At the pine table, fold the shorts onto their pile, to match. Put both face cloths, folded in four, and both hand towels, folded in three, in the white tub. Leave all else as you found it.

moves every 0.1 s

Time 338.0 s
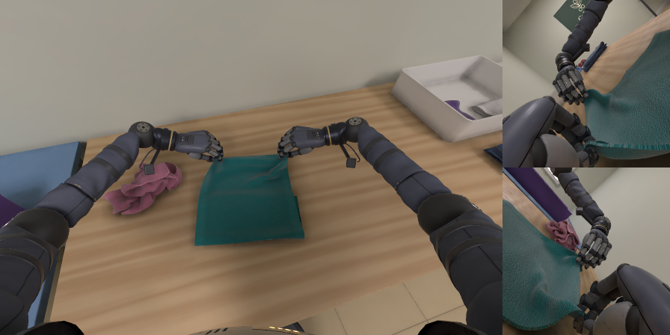C553 R528640369447584514415448488000t517543623i522559627m504554625r488549622l472551609e594599294 L473640364548586517412547506000t516455622i519439627m504446625r487449622l472448609e402601288 E500553

L500500500
hold
hold
R500501502499500500500 L500502502
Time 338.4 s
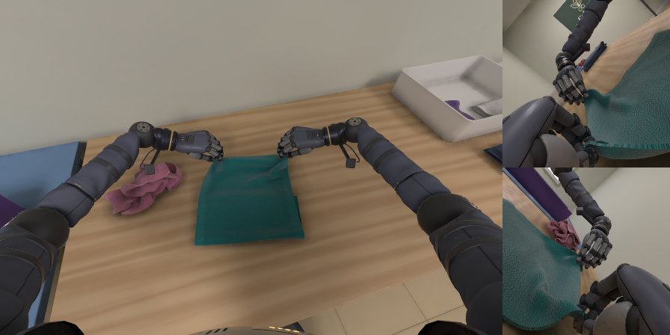C553 R528641369447584514415448488000t517543623i522559627m504554625r488549622l472551609e594599294 L473640364548586517412547506000t516455622i519439627m504446625r487449622l472448609e402601288 E500553

R500504505499500499500 L499504504499500500500
R499506510499500498500 L499506507
R500508512499500498500 L499508509499500500500
R499509513499500498500 L499509510499500500500
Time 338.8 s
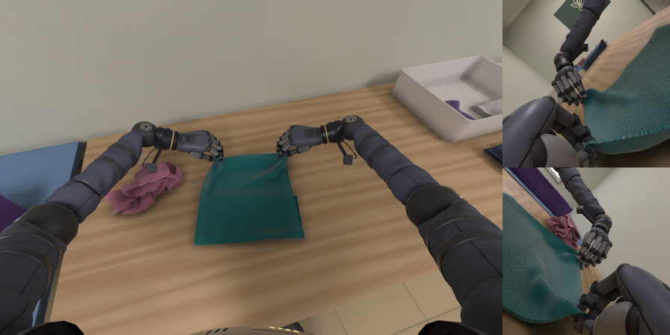C553 R528644373449585512414450489000t517543623i522559626m504554625r488549622l472551609e589598298 L472644367548586516412548506000t516455622i519439627m504446625r487449622l472448609e406602290 E500553

R500510513499500498500 L498509510499500500500
R500507510499500499500 L499507508499500500500
R500504506499500499500 L499505505499500500500
R500502503t501518491i498485494m500496497r499503500l500503500 Lt502484492i501517494m500503498r500497500l500497500
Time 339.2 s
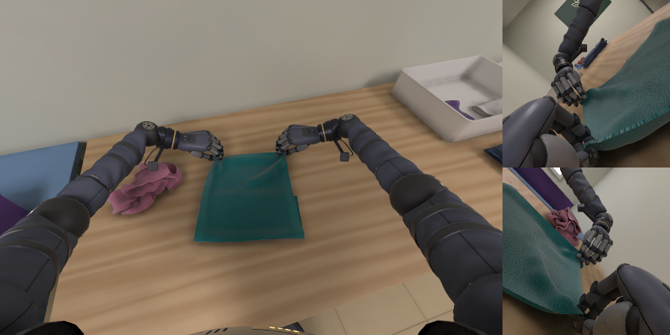C553 R528646376450586511414451489000t517543623i522559626m504554625r488549622l472551609e582595303 L472646370548587514412548505000t516455622i519439627m504446625r487449622l472448609e410601293 E500553

Rt499501498i499497497m500505499r500507500l499511501 L500500501t500501499i501505497m500495500r500490500l500491500
Rt498487501i499506499m500511500r500518501l500514500 Lt499515502i501496499m500489501r500485501l500488500
Rt498484502i500507499m500511501r500514500l500514500 Lt498518502i500495499m500488501r501489500
Rt499483502i500507500m500508501l501508499 Lt498517502i500494500m500491501r500493499l500492500
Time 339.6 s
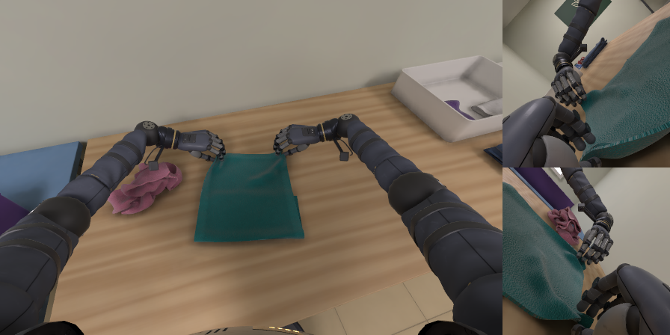C553 R528647377450586511413451489020t515530624i521565625m504565625r487565622l472566610e581595304 L472646370548587514412548505020t515470624i521435625m504435625r488435622l472436609e410601294 E500553

Rt500493500i500503500m500503500r500503500 Lt499507501i500497500m500497500r500497499l500495500
Rt500499500 Lt500501500
Rr500501500l500501500
hold
Lt500499500
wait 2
R501501500500501496500 L499501500499500504500e497495502
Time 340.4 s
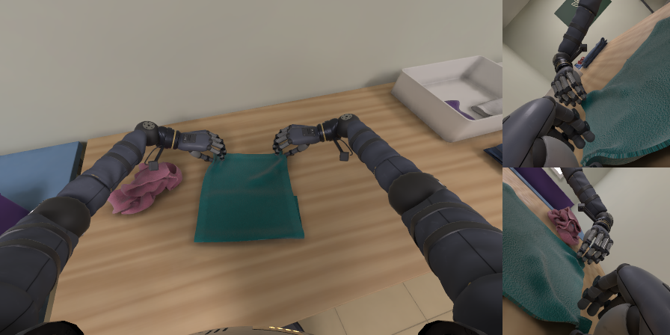C553 R528647377450586511413451489025t515527624i521567625m504567625r487567622l472569609e581595304 L472646370548587514412548505025t515473625i521433625m504433625r487433621l472432609e410601294 E500553

R502502500499502491500 L497502500499499508500e493492502
R506501500499502487500 L493501500499498512500
R510500500499503484500t500499500i500501500m500501500r500501500l500501500 L488501499498498515500t500501500m500499500r500499500l500498500
R515498499499503483500e520487499 L481499498497498516500
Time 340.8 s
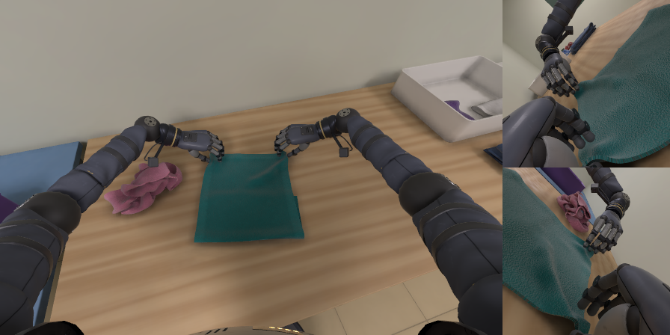C553 R531648377467594511406468493025t515527624i521567625m504567625r487567622l472569609e586593302 L468648370532594513405532502025t515473625i521433625m504433625r487433621l472431609e407597295 E500553

R520497497499503483500t500497500i500503500m500503500r500503500l500503500 L476497497497497516500t500503500i500497500m500497500r500497500l500497500
R520493495498505485500 L477493494497496515500m500498500
R516489491497508488500t500496500i500504500m500504500r500504500l500504500 L481488492497494512500t500503500i500496500m500497500r500497500l500497500
R511481489497512493500i500503500r500503500l500503500 L486481492497490507500t500503500i500497500m500497500r500497500l500496500
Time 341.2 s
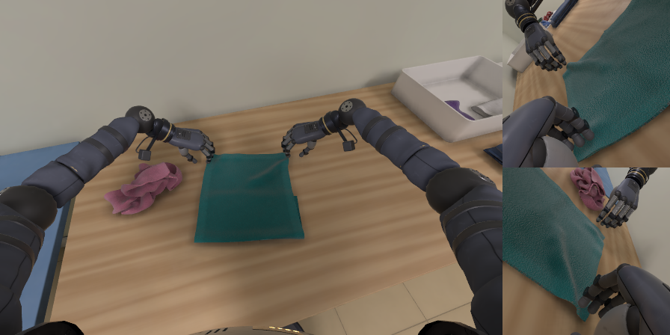C553 R540645375489599510401489502032t515524624i521570625m504570625r487571622l472572609e596587300 L458645368511599510401511495031t515476625i521430625m504430625r487430621l472428609e399591294 E500553

R506474487497515498500t500496500i500503500m500503500r500503500l500504500 L491474492498486503500t500503500i500497500m500497500r500497500
R503470487498517500500t500496500i500504500m500504500r500504500l500504500 L495470492498484501500t500505500i500496500m500496500r500495500l500496500e477484489
R502470487498518500500 L497470492497484500500t500503500i500497500r500497500
R501475487497518499500t500496500i500504500m500504500r500504500l500504500e522483489 L499475491497484500500t500505500i500495500m500495500r500495500l500495500
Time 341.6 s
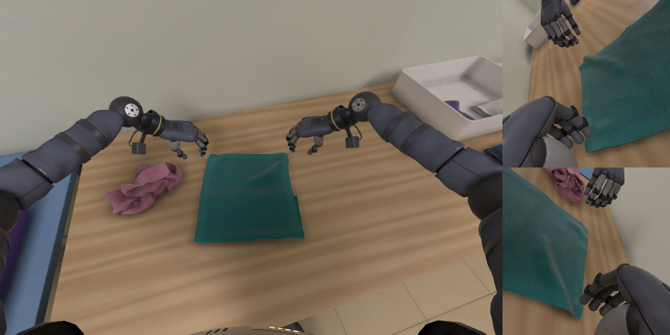C553 R542633369494599508404492526041t515519624i521575625m504575625r487575622l472577609e609582294 L455633365506599508404508473040t515480625i521426625m504426625r487425622l472423609e389584289 E500553

R499481488497517500500i500503500m500503500r500503500 L500481490497484500500i500497500m500497500r500497500l501497500
R497485488498516500500t500496500i500504500m500504500r500504500l500504500 L501486490498483500500t500505500i500496500m500496500r500496500l501496500
R496488488498515500500t500497500 L502488490498482500500
R495489488498515500500t500496500i500504500m500504500r500504500l500504500 L504490488498482500500t500504500i500496500m500496500r500496500l500496500
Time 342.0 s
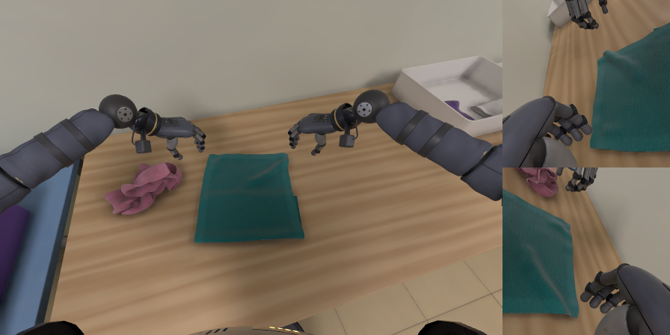C553 R541626364497600507413494549049t514515624i521579625m504579625r487579622l472581609e615577290 L455627360504600506414506449050t514485625i521421625m504421625r487421621l473419609e384581284 E500553

R494491487498515500500t501496500i500503500 L505491487498482500500
R492492487498515500500t501496500i500504500m500504500r500504500l500504500 L506492487498482500500t501504500i500496500m500496500r500496500l500496500
R491494488497515500500t500496500i500503500r500503500 L506493487498482500500
R491495488497515500500t500496500i500503500m500503500r500504500l500503500 L507495487498482500500t500504500i500496500m500496500r500496500l500498500
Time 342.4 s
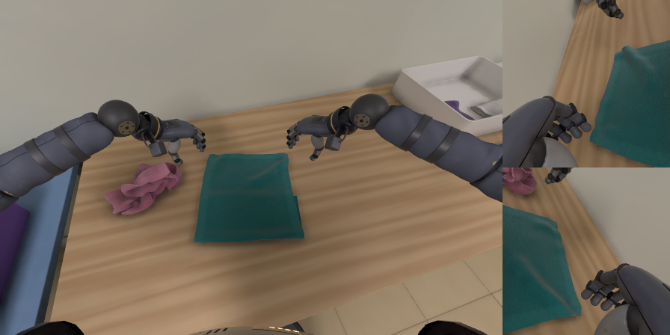C553 R538623358498600504426496567058t515511624i521583625m504583625r487584622l472586609e618576288 L457623355502600504430504428058t515489625i521417625m504417625r487417622l473414609e381579282 E500553

R490496488498515500500i500503500m500503500r500503500l501503500 L507496487498482500500t500503500i500497500l500497500
R490498487499516500500t500497500i500503500m500503500r500503500 L508498487498482500500t500503500i500497500m500497500r500497500l500499500
R490501487499517500500t500497500i500503500m500503500r500503500l500502500 L508500488498482500500t500503500i500497500m500497500r500497500l500498500
R490504488499517500500l500501500e495505504 L508503489499482500500e505506504
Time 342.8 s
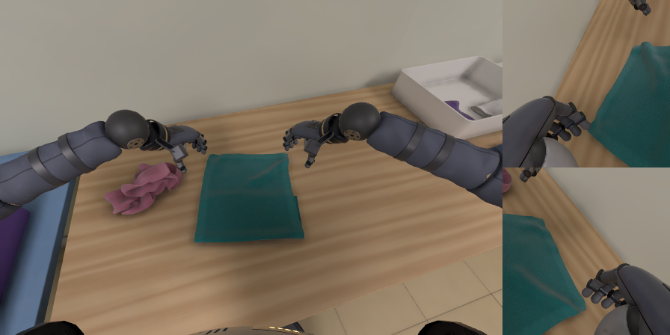C553 R534622353499600502444497583065t515507625i521587625m504587625r487587622l473590609e617578289 L461622349501600502452502412065t515493625i521413626m504413625r487413622l473412609e382581282 E500553

R490506488499518500500t500498500i500502500m500502500r500502500l500502499 L509506489500482500500t500502500i500498500m500498500r500498500l500497499
R489509488500518500500 L510510489500483500500t500502500
R488512488500518500500t500498500i500502500m500502500r500502500l500502499 L511512489500483500500t500502500i500498500m500498500r500498500l500498499
R487514488500518500500l500501500 L511514489500482500500
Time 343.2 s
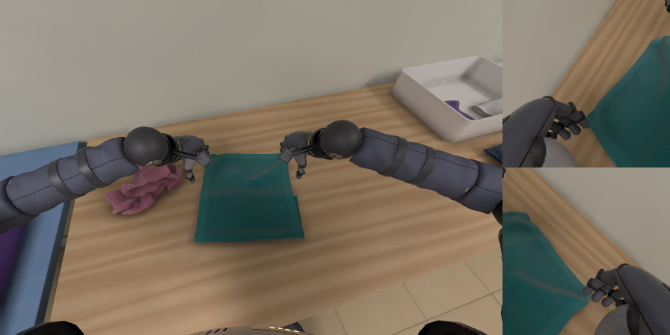C553 R530626348499600502468498595069t515505625i521589625m504589625r487590622l473591608e612582291 L465626344500600502477502403069t515495625i521411626m504411625r487411622l472409608e386586284 E500553

R488515489500517500500l500499500 L511515490500482500500t500502500
R490514491500514500500t500499500i500501500m500501500l500501500 L510513492500486500500l500499500
R493510493500510500500l500501500 L507510494500491500500
R496505496 L503506497500495500500
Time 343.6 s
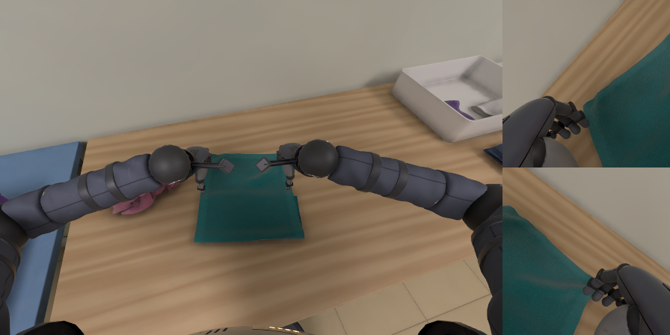C553 R525631344499600503489497599072t515504625i521590625m504590625r487590622l472593608e606589293 L469631341500600503498503400072t515497625i521410626m504410625r487410622l472407608e392593286 E500553

hold
L500499500
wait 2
L500500500
R501503500 L501503500500501500500
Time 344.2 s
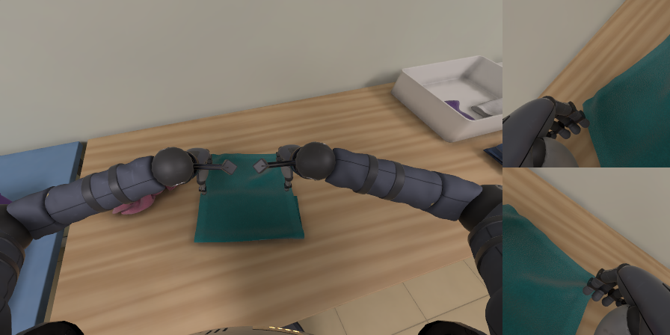C553 R525632343499600503489497599072t515504625i521590625m504590625r487590622l472592608e605589293 L469632340500600503499503400072t515497625i521410626m504410625r487410622l472407608e393594286 E500553

R501509500499500500500 L501509501499501500500
R501516500 L502516501498501500500
R501521500498501500500e498505498 L503522502498502500500e502504499
R501525499498501499500 L503526502498503500500
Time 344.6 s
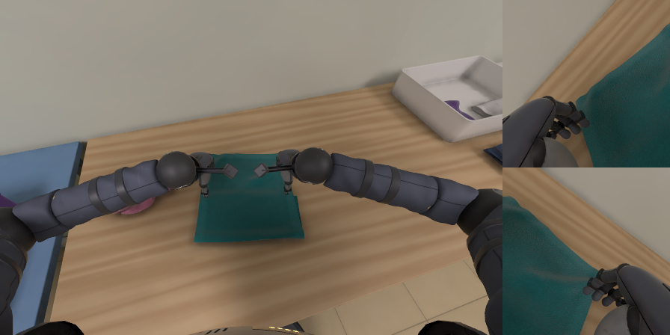C553 R525638343500600501490499599072t515504625i521590625m504590625r487591622l472592608e605591292 L470638341500600500497500400072t515497625i521410626m504410625r487410622l472407608e394595285 E500553

R501526499498500499500 L503526502
R501523499 L503523501499502500500
R501517500499500500500 L502517501499502500500
R500510500 L501510501
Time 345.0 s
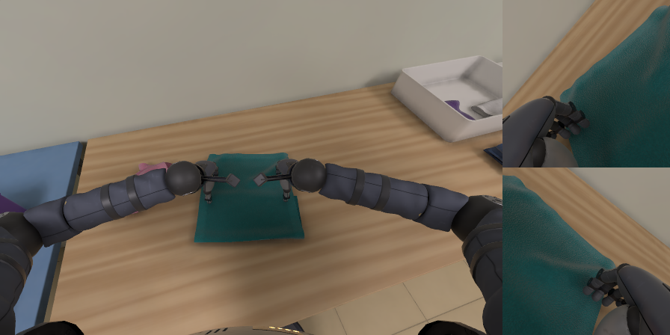C553 R526647343501600498490502599072t515504625i521590625m504590625r487591622l472592608e604595290 L471648342500600498494498400072t515497625i521410626m504410625r487410622l472407608e395598284 E500553

hold
hold
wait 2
L500500500
R500502500 L500501500
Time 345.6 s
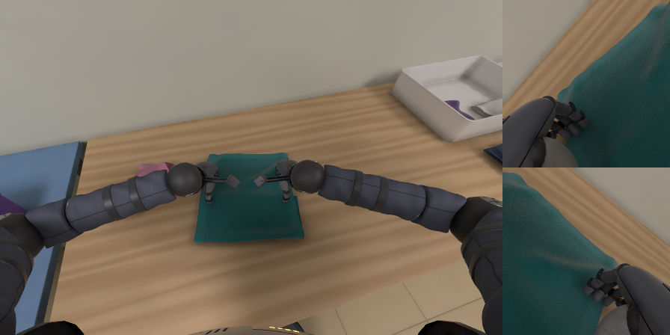C553 R526648343500600498490502599072t515504625i521590625m504590625r487591622l472592608e604595290 L471649342500600498494498400072t515497625i521410626m504410625r487410622l472407608e395599284 E500553

R500504500 L500502500
R500505499 L500502500
R500505499 L500502500
R500505500
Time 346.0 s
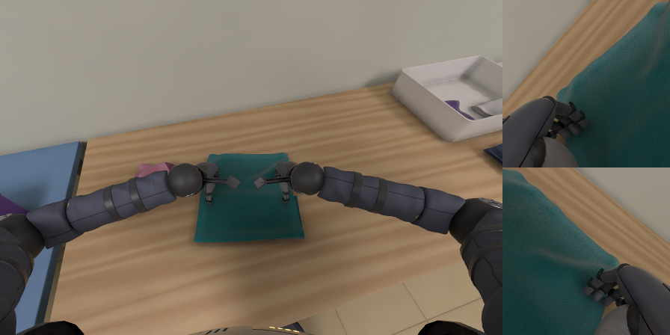C553 R526650343500600498490502599072t515504625i521590625m504590625r487591622l472592608e604596290 L471649342500600498494498400072t515497625i521410626m504410625r487410622l472407608e395599284 E500553

R501506500 L500502499
R501505499 L500502500
L500503500
hold
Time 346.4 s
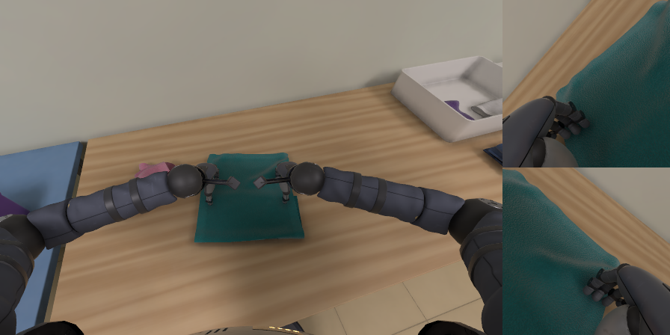C553 R526650343500600498490502599072t515503624i521590625m504590625r487591622l472592608e604596290 L471650342500600498494498400072t515497625i521410626m504410625r487410622l472407608e396599284 E500553

Rr500498500l500497501 L501502500t500498500i500502500m500501500r500501500l500502501
Rt501505500i500497500m500498500r500494500l500494501 Lt500495500i500503500m501502500r500506500l500506501
Rt501510500i500494500m500497500 L500502501t501488500i500506500m501504500
Rt501514500i500492500m500496500 L500503501t501483500i500508500m500505500r500505500l500504500
